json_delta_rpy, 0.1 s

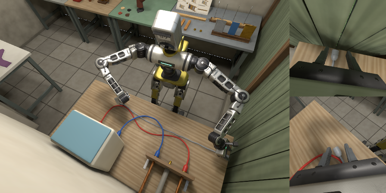R 337 -301 99, -35 -51 -79, -82 57 0, 42. L 447 560 84, 4 64 -77, 100 -6 0, 55. Base. Camera 807 225 1172, -44 -28 -86, -41 91 -8

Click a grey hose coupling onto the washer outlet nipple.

{"right": {"position": {"x": 2.6, "y": -1.2, "z": -1.8}, "rotation": {"roll": 0.2, "pitch": -0.2, "yaw": 3.3}}, "left": {"position": {"x": -1.2, "y": 0.1, "z": -7.0}}}
